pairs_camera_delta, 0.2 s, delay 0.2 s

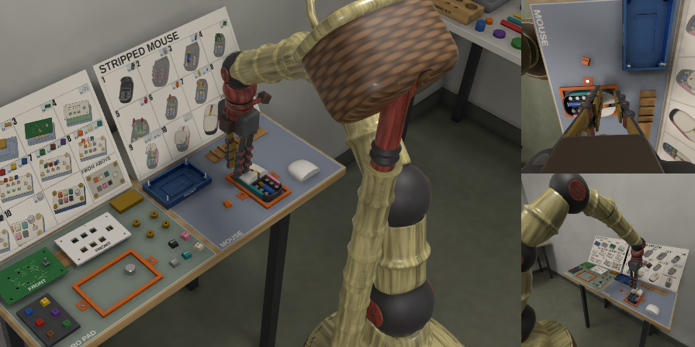R -59 -22 1916, -5 73 68, -71 -51 49, 24. Base. Camera 1327, 6 -74 -67

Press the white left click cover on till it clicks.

position x=-5 y=+9 z=+1 rotation rx=-0.1 ry=+0.0 rz=+0.0 | base forward=+0 left=+0 turn_left=+0.0
